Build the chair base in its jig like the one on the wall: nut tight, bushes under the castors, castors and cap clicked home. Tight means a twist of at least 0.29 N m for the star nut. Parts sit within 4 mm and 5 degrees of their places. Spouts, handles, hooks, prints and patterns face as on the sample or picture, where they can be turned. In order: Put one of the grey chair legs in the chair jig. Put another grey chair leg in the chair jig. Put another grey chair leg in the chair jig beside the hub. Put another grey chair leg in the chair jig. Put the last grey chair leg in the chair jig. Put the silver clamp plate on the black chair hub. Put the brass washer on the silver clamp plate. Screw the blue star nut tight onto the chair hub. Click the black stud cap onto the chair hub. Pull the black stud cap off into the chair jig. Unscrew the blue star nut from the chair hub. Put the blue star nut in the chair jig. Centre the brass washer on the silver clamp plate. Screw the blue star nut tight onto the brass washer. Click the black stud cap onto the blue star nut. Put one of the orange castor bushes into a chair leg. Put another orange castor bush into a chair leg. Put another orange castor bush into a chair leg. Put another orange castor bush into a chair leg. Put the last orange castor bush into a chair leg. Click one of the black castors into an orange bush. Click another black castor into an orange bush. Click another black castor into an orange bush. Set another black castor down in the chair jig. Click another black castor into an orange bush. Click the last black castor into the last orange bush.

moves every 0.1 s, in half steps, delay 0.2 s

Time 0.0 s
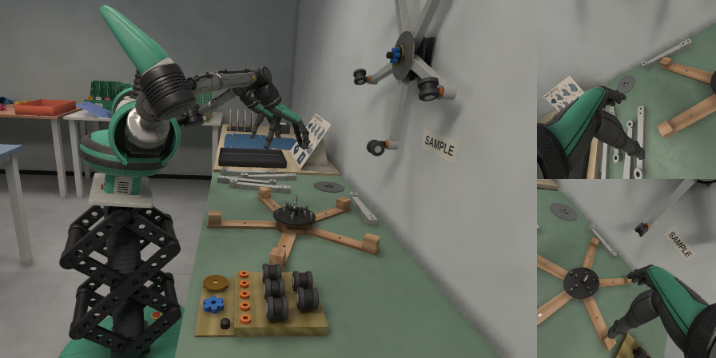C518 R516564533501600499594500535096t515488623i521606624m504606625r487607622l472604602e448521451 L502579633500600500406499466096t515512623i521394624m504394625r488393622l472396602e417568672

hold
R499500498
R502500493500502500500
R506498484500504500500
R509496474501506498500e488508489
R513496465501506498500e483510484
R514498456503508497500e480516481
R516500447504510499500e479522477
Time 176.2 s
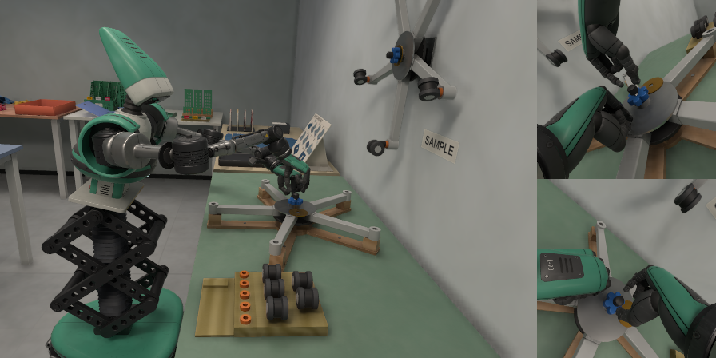C518 R532610562501600501600499508020t514522624i516571626m506544574r490540566l479539559e451566496 L530626576527591469429540558000t521456580i517451625m506456574r490460566l478461560e441594665

hold
R500506500t500501500
R500512500
R500516500
R500516500
R500518500
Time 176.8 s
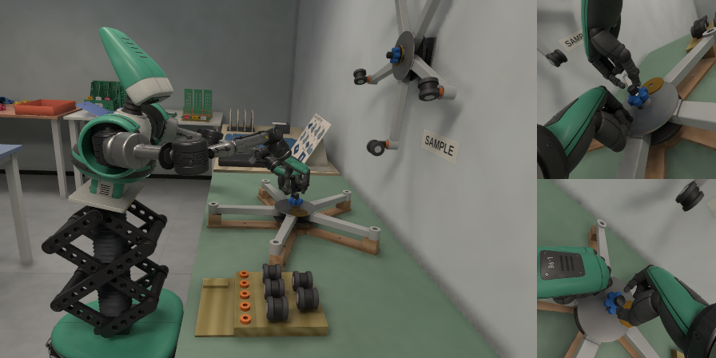C518 R532611562500600501600499508019t515523624i515571626m506544574r490540566l479539559e451567496 L530626576527591469429540558000t521456580i517452625m506456574r490460566l478461560e441594665

R498518501
R498518501
R500514500
hold
hold
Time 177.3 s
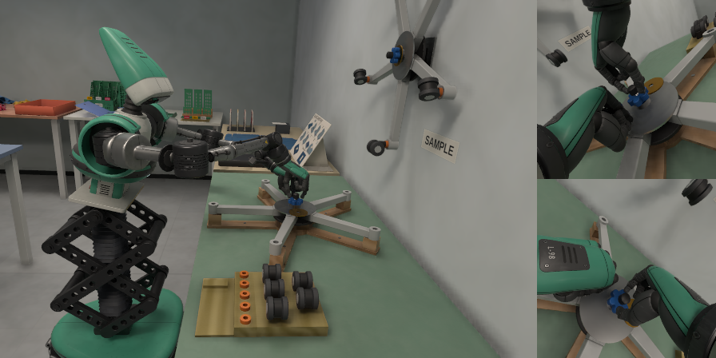C518 R532616562500600501600499508019t515524624i515571626m506544574r490540566l479539559e451569496 L530626576527591469429540558000t521456580i517452625m506456574r490460566l478461560e441594665

Ri500497499
Rt500504500i500493499 L499508504501500502500i500502499
L499510504
Rt500504500 L497514505503500503500i500501499
R500502500t500504500i500496500 L498518507
Rt500504500i500499500 L498524507504498505500
R500504500t500504500i500501500 L498528507504498505500
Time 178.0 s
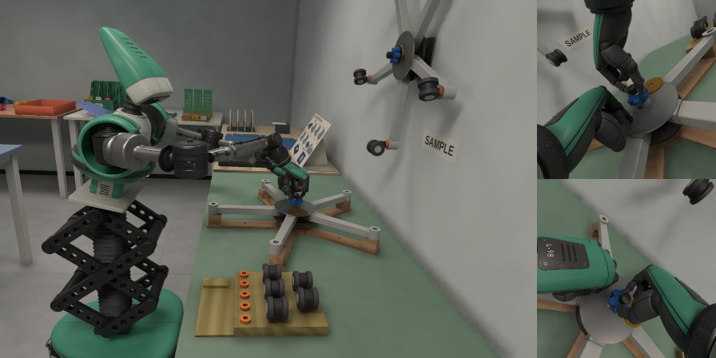C518 R532617562501600501600499508013t515527624i515565625m506544574r490540566l479539559e451569496 L530626576526591469429540558000t521456580i517452624m506456574r490460566l478461560e441594665

R502506499t500504500 L498530509
Rt500505500 L498534509506500505500
Rt500505500
Rt501511497i502489497m500500499 Li501504498
Rt504532485i506468486m500500497r500500498l500500498 Li501505498
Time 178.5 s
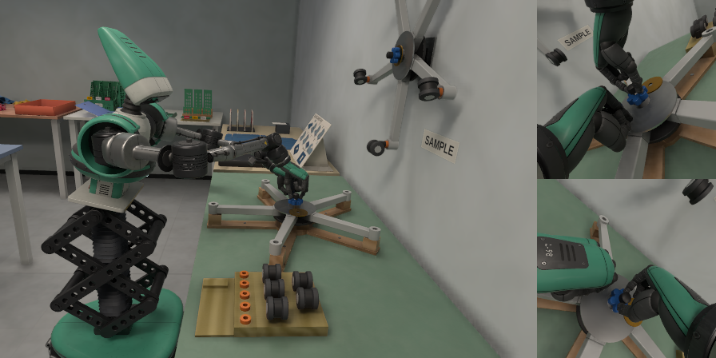C518 R531617562501600501600499508009t515531625i515566625m506544575r490540566l479539559e451569496 L529626576526592470429539558000t521456580i517450625m506456574r490460566l478461560e441594665

R504504501t507548469i510453470r500500497l501500497 Li501505498
Rt509551464i511451465m500500497r500500497
Ri512451465m500500497r500500497l501501497
Ri512450465m500500497r500500497
Rt510547467i512449465m500500497r500500497l500500498
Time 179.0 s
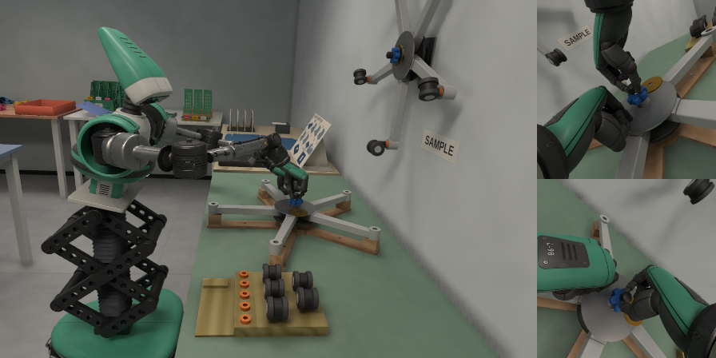C518 R531617562500600501600500508003t513536623i516565624m506544571r490540563l479539557e451570496 L529626576526592470429539559000t521456580i517449625m506456574r490460566l478461560e441594665

Ri512448464m500500497r500500497l500500498
R508498500
R508496500m500500497r500501498l500501498
R508490500
R508486500m500500497r499501498l500501498
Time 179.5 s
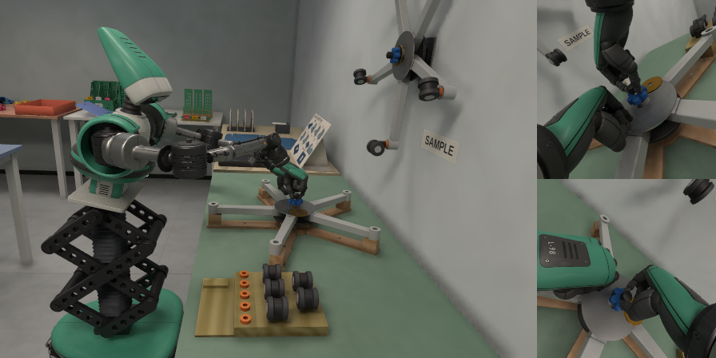C518 R531617562501600501600499508003t514537623i515566624m507544567r490540559l479540553e451570495 L529626576526592470429539559000t521456580i517449625m506456574r490460566l478461560e441594665

R508482500
R508478500
R508472500t510546467m500501499r500502499l500501500
R508468500 Li500504498
R509466502t509547466i512449466 Li500503498
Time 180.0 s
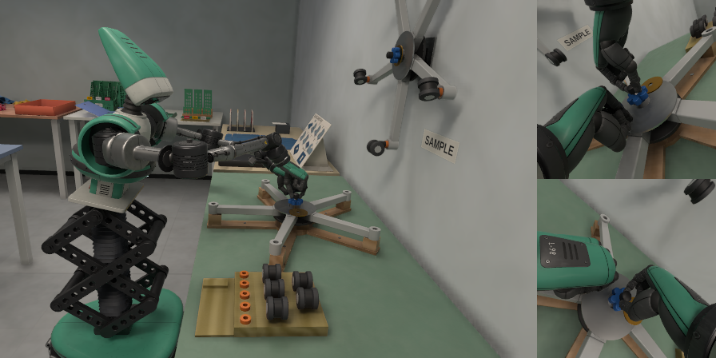C518 R531616562499600501600501508003t514537623i515566624m507544563r490541556l478541551e451569495 L529626576526592470429539559000t521456580i517450625m506456574r490460566l478461560e441594665

R506482500
Rt504537474i514442462
Rt501530479i515437460
Rt499526481i515435460 Li500503498
hold
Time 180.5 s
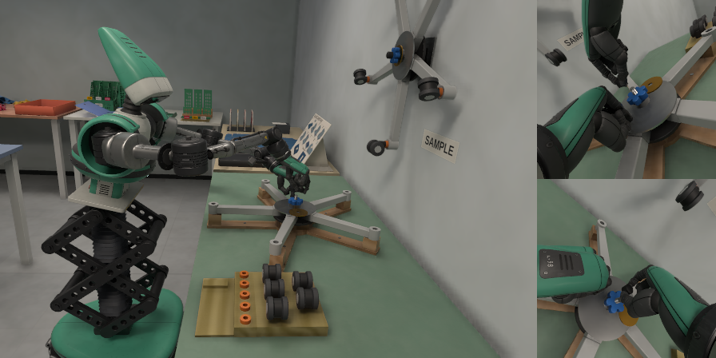C518 R531612562501600501600499508000t521552617i513578624m507545563r490543556l478542551e451568496 L529626576526592470429539559000t521456580i517450625m506456574r490460566l478461560e441594665

hold
R504502501
R507502502t498527481i514436460
R507504502
R507504502 Li500503499
R504504501t498528481
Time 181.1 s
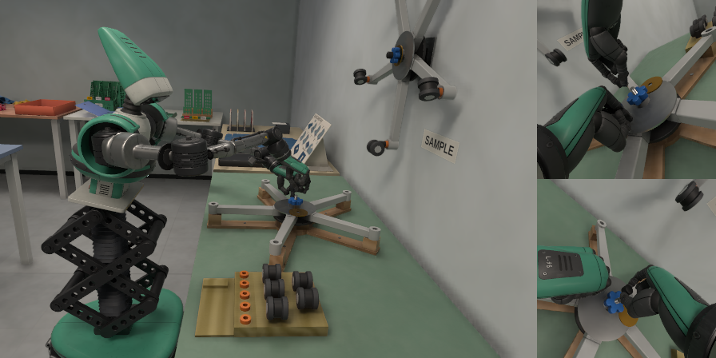C518 R532611562501600501600499507000t520550618i514577624m507545563r490543556l478542551e451568496 L529626576526592470429539559000t521456580i517450625m506456574r490460566l478461560e441594665

hold
hold
R493506492t499527482i512439466 L502522506
R480510481500498500500t498522487i510444473l500500499 L502508508
R458516462500496500500t498515492i508450480m500500499r500501499e472500446 L501488516
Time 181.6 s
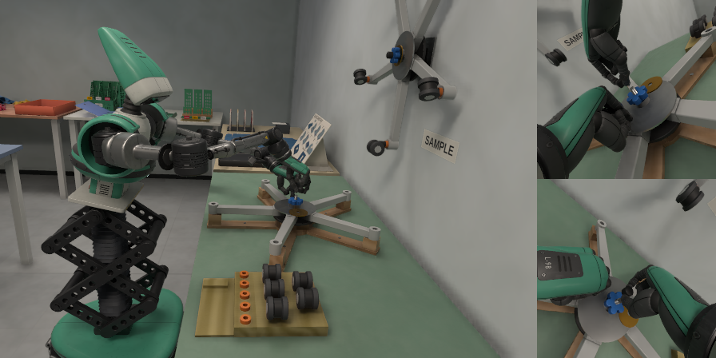C518 R532612562501600501600499508000t515548620i514576624m507545563r490543556l478542551e451568496 L529626576526592470429539559000t521456580i517449625m506456574r490460566l478461560e441594665

R439518447500494500500t502509496i506457485e455498426 L499468532
R423518437501492502500t509509497i503470490 L492456557i499499500
R416518433501492502500t517517495i501485495 L488454579i500498501
R416522433501492502500t516518495i500496500m500500501 L487460591i500498501
R418526432498492501500t508507498i499504503 L489462591e467480558
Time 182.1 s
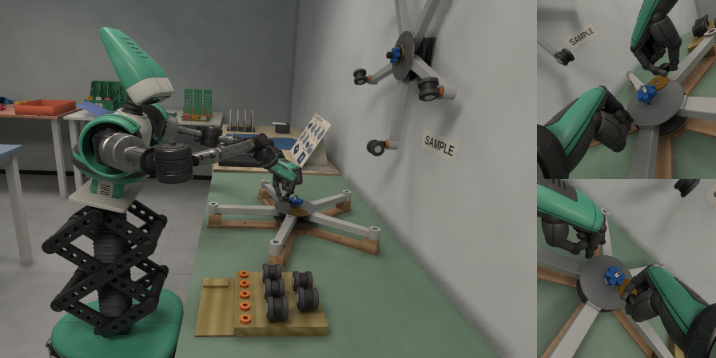C518 R518616551501600501599499512000t507544620i519543617m507545562r490544555l478542550e442569482 L529620585524593472428537559000t521456580i518454624m506456574r490460566l478461560e440591670

R420526434499492502500t506490505i496517508m500498512r500497511l501497509 L490470578e470482548
R448516457t507494505i497513507 L493484546
R478506483t507496504i498510506 L498494513
Rt504503501i500499501
Ri500495500
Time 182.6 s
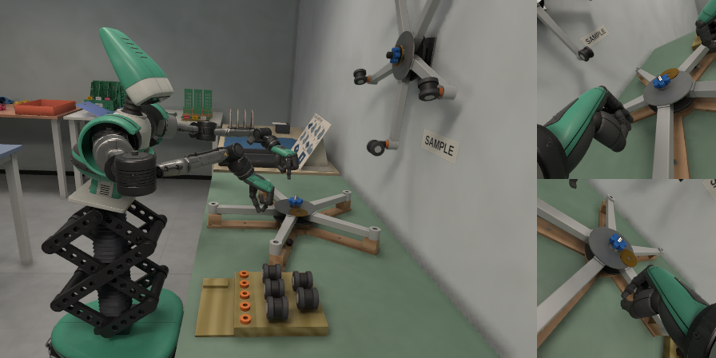C518 R501620537501600501598499517000t512540623i517555624m507543571r490540563l478539557e424572465 L526613602524593472428537559000t521456580i518452625m506456574r490460566l478461560e432587682

R502500499500500500500t500502500i500495500
Rt500504499i500496499
Rt501512496i502489496m500500498r500500498l500500499
Rt500509497i501493497m500500497r500500497l501500497
R503498503500502500500t500504499i500497499r500500498l501500498 L500500500
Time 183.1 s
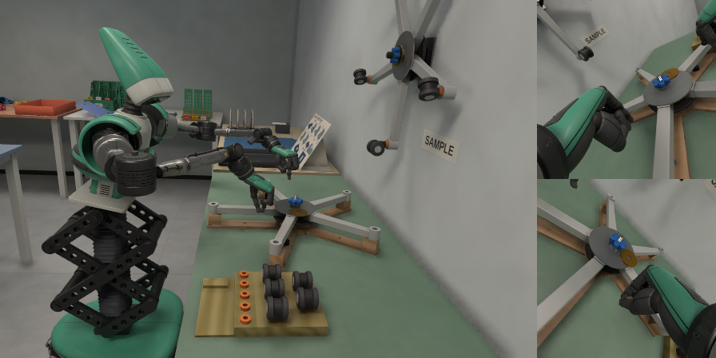C518 R501621537501600501598499518000t515542625i516553626m507543574r490541566l478539559e424572465 L527613602524593472428537559000t521456580i518452625m506456574r490460566l478461560e432587682

R511496509500506500500t500493501i499507501m499500500l501500500
R523490520500512500500t500477501i499521501m500500502r500500502l500500502
R537486535500520500500t500469500i499528500m500500503
R550482544500528500500r500500502l500500502
R555480546500532500500
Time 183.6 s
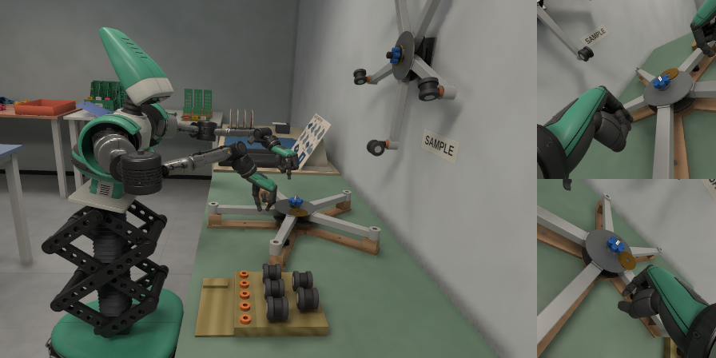C518 R503620539501600501599499513002t515535625i516561627m506543572r490540564l479539558e427571467 L527613602524593472428536559000t521456580i518452625m506456574r490460566l478461560e432587682

R556480548499532498500i500504499
R555480546499530498500
R553480547499530498500e553482574
R553480545500530500500
R550482544500530500500
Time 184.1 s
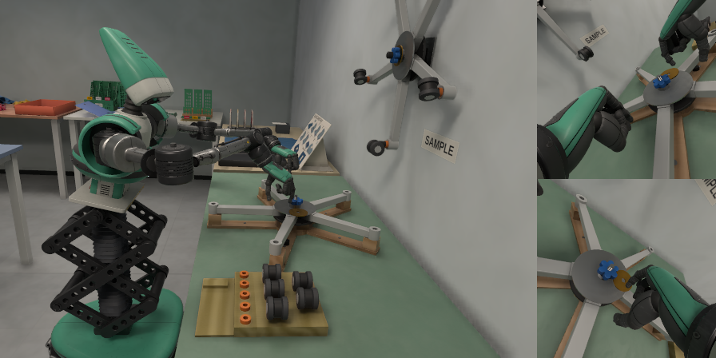C518 R518615551501600501599500485038t514510625i515583625m506543574r490541566l479539560e443570482 L527613602524593472428536559000t521456580i518452625m506456574r490460566l478461560e432587682

R550482542500528500500
R544486537499524498500
R531498526499516498500
R517510514499510498500
R505520503
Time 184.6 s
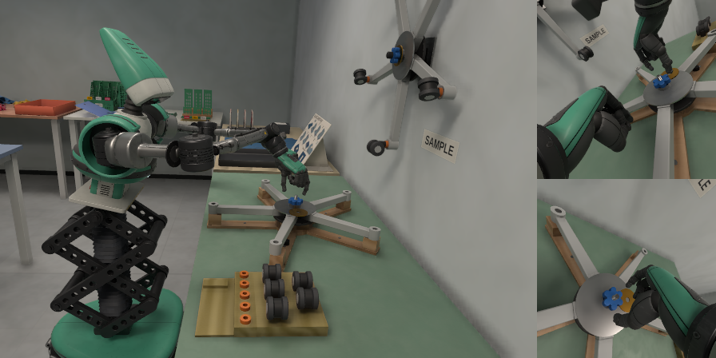C518 R531611561500600501592500462038t515510625i515584625m506543574r490541566l479539560e453566502 L527613602524593472428536559000t521456580i518452625m506456574r490460566l478461560e432587682

R500522500
R499522498
R500520500
R498520501
R498520501
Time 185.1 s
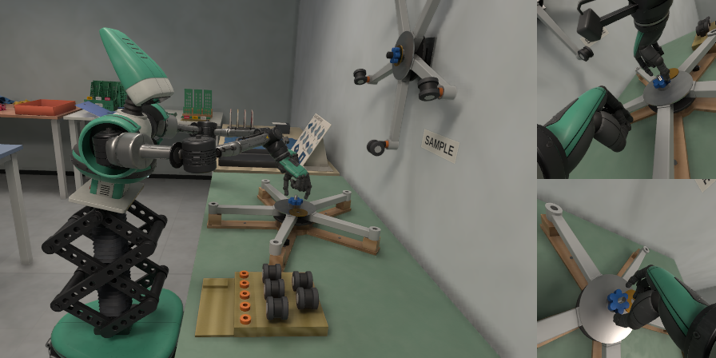C518 R532616562501600501591500459038t515510625i515584625m506543574r490541566l479539560e455568506 L527613602524593472428536559000t521456580i518452625m506456574r490460566l478461560e432587682

R500518500
R500516500
hold
hold
hold
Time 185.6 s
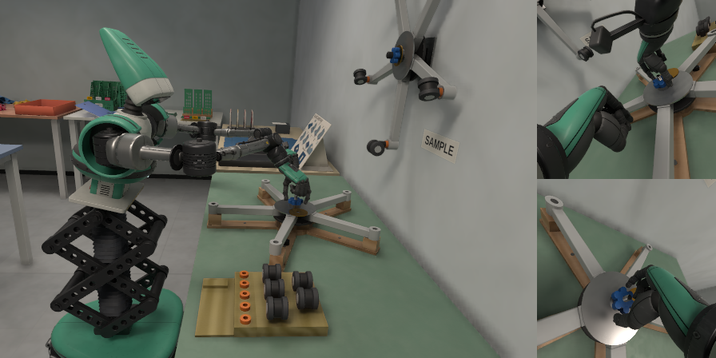C518 R532620563501600501591500459038t515510625i515584625m506543574r490541566l479539560e455571506 L527613602524593472428536559000t521456580i518452625m506456574r490460566l478461560e432587682

hold
hold
R498498499
R496496499
R496496499e499492498
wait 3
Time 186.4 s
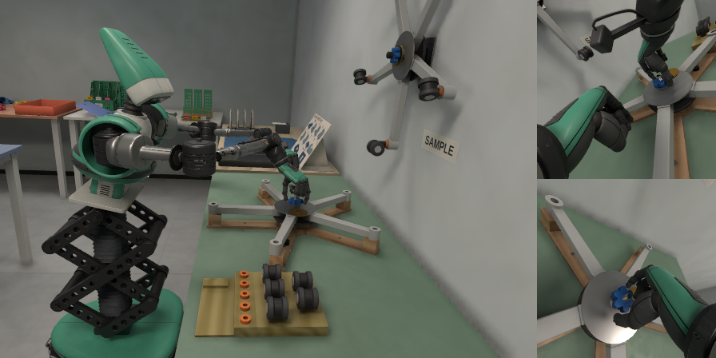C518 R532620562501600501591500459038t515510625i515584625m506543574r490541566l479539560e455570505 L527613602524593472428536559000t521456580i518452625m506456574r490460566l478461560e432587682

R500500500t501505500i500495500
hold
R500500500t500505500i500495500
R502500501t500504500i500495500
Rt500504500i500495500
R500500500t500504500i500495500
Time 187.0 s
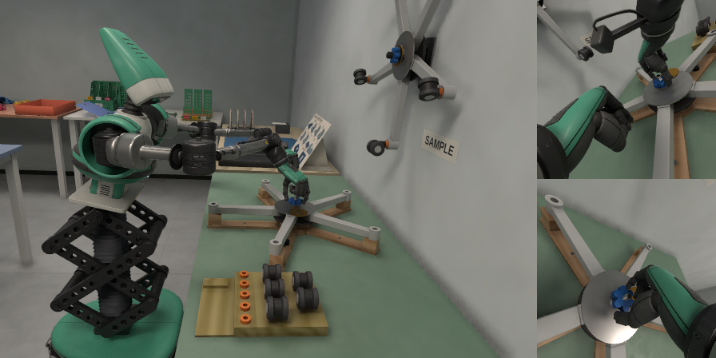C518 R531620562501600501591500459031t515515625i515579625m506543574r490541566l479539560e455570505 L527613602524593472428536559000t521456580i518452625m506456574r490460566l478461560e432587682

Rt500504500i500495500
R498500501500498500500t500505500i500501500
R498500501500488500500t500501500i500498500
R498500501500476500500t500510498i501489498m500500499r500500499l500500499
R500498500500460500500t501518495i502478495m500500497r500500497l500500497
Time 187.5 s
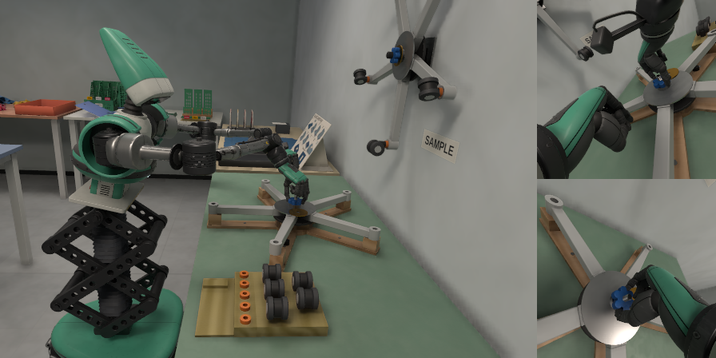C518 R532620562501600501591500459024t515519625i515574626m506543574r490541566l479539560e455570505 L527613602524593472428536559000t521456580i518452625m506456574r490460566l478461560e432587682

R500498500501446502500t501522494i504475493l501500497
R500498500500432500500t498524493i505473492m500500497r500500497e483502457
R499498504500424500500t493524493m500500497r500500497l501501497
R498498507502422499500t486524493m500500497
R497498511502424499500t481523493m500500497r500500497l500500498
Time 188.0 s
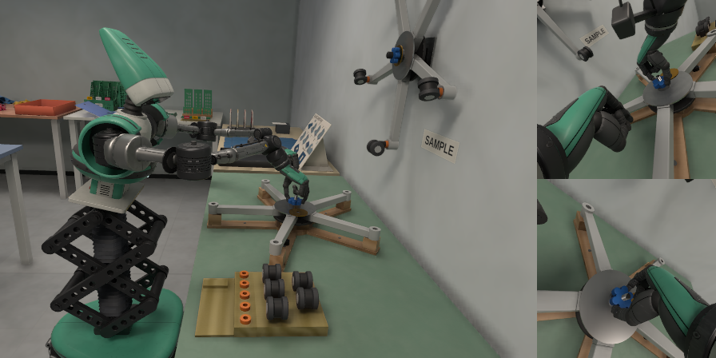C518 R532620561500600501600500495021t526522624i514573625m507543571r490540563l479539557e452571497 L527613602524593472428536559000t521456580i518452625m506456574r490460566l478461560e433587682

R497498511502436499500t481523493m500500497r500500497l500500498
R497498505502450499500
R500498500502472499500t499523493m500500497r500501497l500501498
R499498498500488500500
Rt505524494m500501498
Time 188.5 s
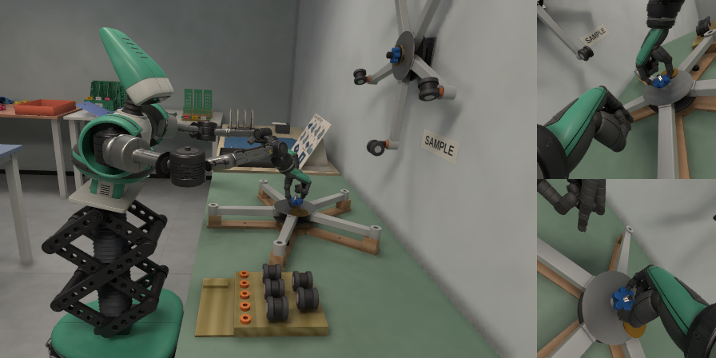C518 R532620563500600501587499549020t510522624i516571625m507543566r490540559l479540553e449574492 L527613602524593472428536559000t521456580i518452625m506456574r490460566l478461560e432587682

Rt505520495i502480494r499501499l500501499
Rt504512498i501487497m500501499
Rt504510499i500490498m500501499r499501499
Rt504511498i500489497r500502499
Rt505514498i501486497
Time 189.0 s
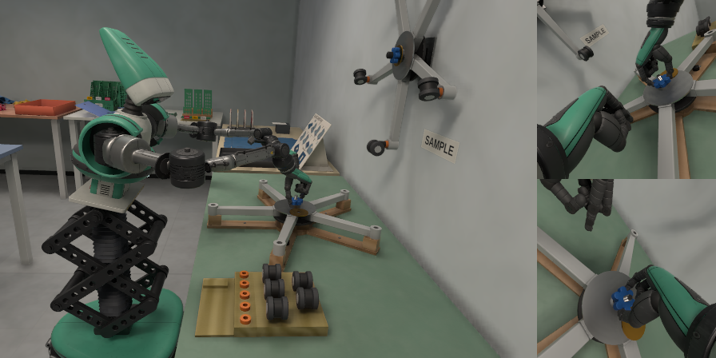C518 R532620562500600501585499553022t511521624i517571625m507544563r490542556l478541551e449575492 L527613602524593472428536559000t521456580i518452625m506456574r490460566l478461560e432587682

Rt505517497i501483496r500501500
Rt505519496i501481495
R499498498t505522495i502478494
Rt505524494i503476493
R497498497t502512497i501487497
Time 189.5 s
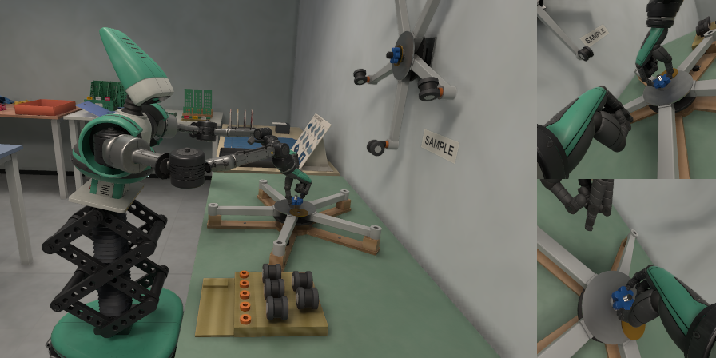C518 R532620562500600501585499553022t512522624i516572625m507545563r490543556l478542551e449575492 L527613602524593472428536559000t521456580i518452625m506456574r490460566l478461560e432587682

R494500493t499500500i499500500
R491500492t499498500i499501500
R489500491t500497500i500501500e495492489
R485500492t500497500
R479500498t500496500i500498500
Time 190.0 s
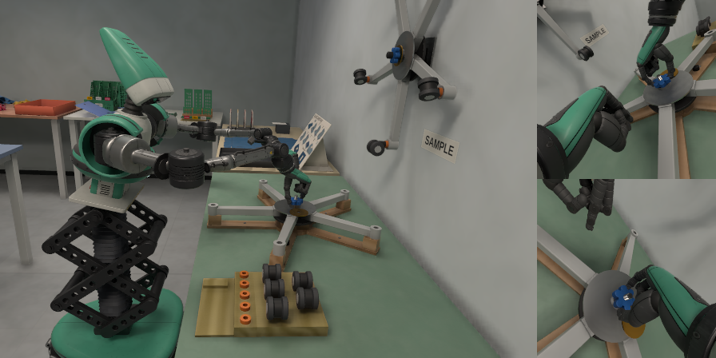C518 R531620562500600501585499553024t512521624i515577626m507545563r490543556l478542551e449575491 L527613602524593472428536559000t521456580i518452625m506456574r490460566l478461560e432587682

R472500504t501491500i500502500m500499504r500498503l500500502
R465500508t502491500i501501499m500499506r500499503l500499503
R460500505t502494500m500500506r500498506l501498506
R458500498500502500500m500500506r500499504l501498505
R464500483i501492501m500500505l500500503
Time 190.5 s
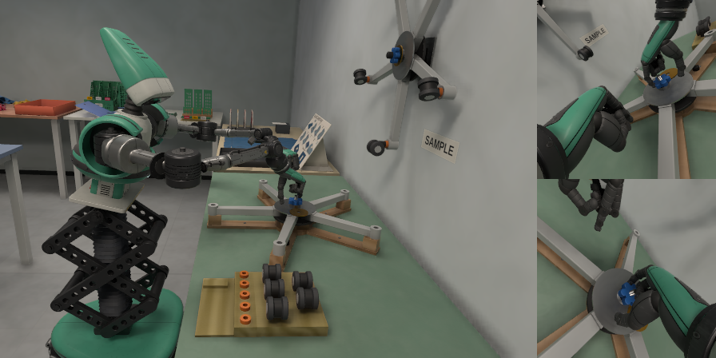C518 R525620562501600501585499553040t513512624i515590625m507544567r490542559l478541553e447573488 L527613602524593472428536559000t521456580i518452625m506456574r490460566l478461560e433587682

R473500471t501500500i500490501m500499504r500500502l500500502
R484500461499502502500i499489501r500500502l500500502
R500502456i498489500r500500502
R513502459m500500501r500500502
R523502466i497499500
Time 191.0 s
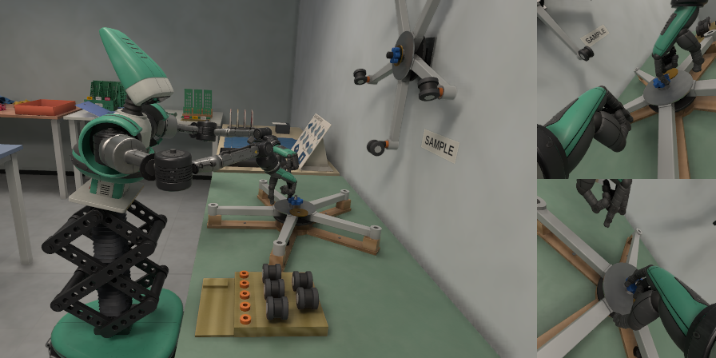C518 R518620558501600501585499552037t515511624i518582626m507543574r490541564l478539559e442574482 L526613602524593472428537559000t521456580i518452625m506456574r490460566l478461560e432587682

R531502478500504500500i496504500r500499501
R537502491i496506500
R535502506i497509500e520494525
R533500520i498510500
R524500531i499512500
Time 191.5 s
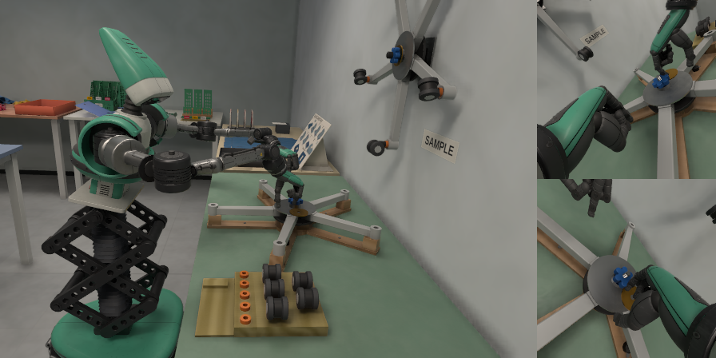C518 R524620552501600501586499551033t515511624i515575625m507543574r490540566l478539559e442574481 L527613602524593472428536559000t521456580i518452625m506456574r490460566l478461560e433587682

R512500542500500500500i500512500
R497500547i501508500
R485498542500500500500i502503500
R474498531i503500500
R466498520500500500500i503497500
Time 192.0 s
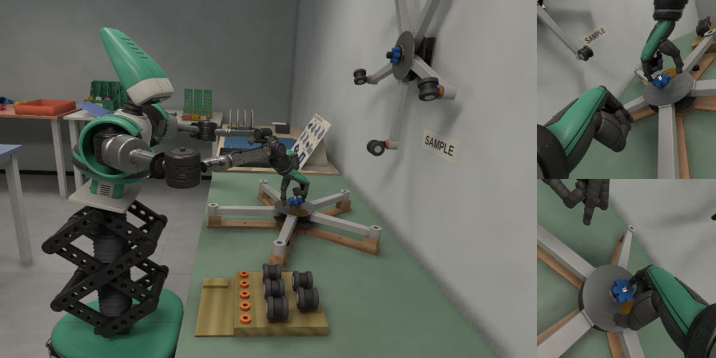C518 R529620558500600501587499550040t515511624i512589625m507543574r490540566l478539559e447573488 L527613602524593472428536559000t521456580i518452625m506456574r490460566l478461560e432587682

R464500506500502500500i503495500
R463498496i502493500
R468498482i501492501
R475498470i500490501
R489500462i499490501
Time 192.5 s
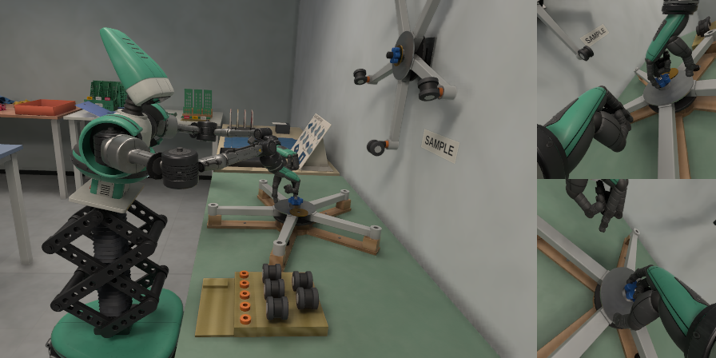C518 R521620563500600501587499549042t515511624i517591625m507543574r490540566l478539559e446573486 L527613602524593472428536559000t521456580i518452625m506456574r490460566l478461560e432587682

R502500456498504501500i498491500
R515502460i498495500
R526502467i497499500e497494497
R535502477i497503500
R539500491500504500500i496507500
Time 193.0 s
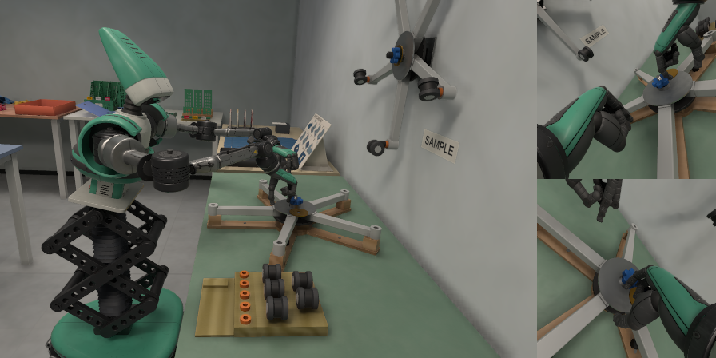C518 R519619555501600501587499549034t515511624i518576626m507543574r490540566l478539559e441573480 L526613602524593472428537559000t521456580i518452625m506456574r490460566l478461560e432587682

R537502506i497510500
R535500519i497512500
R526500532i499514500
R513500544i500514499
R498500544500500500500i501508499
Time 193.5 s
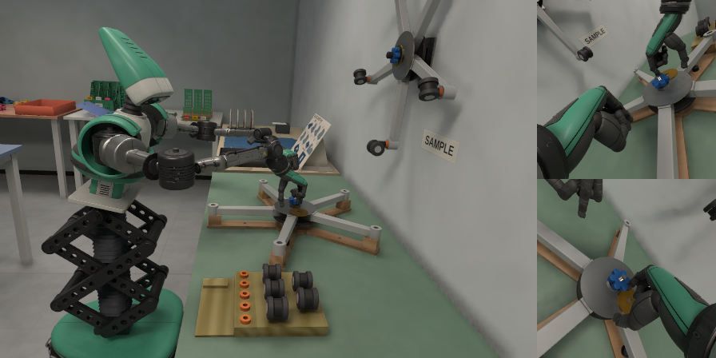C518 R527619553500600501589499546034t515511624i513577625m507543574r490540566l478539559e444573484 L527613601524593472428536559000t521456580i518452625m506456574r490460566l478461560e433587682

R485498548
R474498533i503502500
R466498520500500500500i503498501
R464498504i503495501
R464498492i502492501e485492477
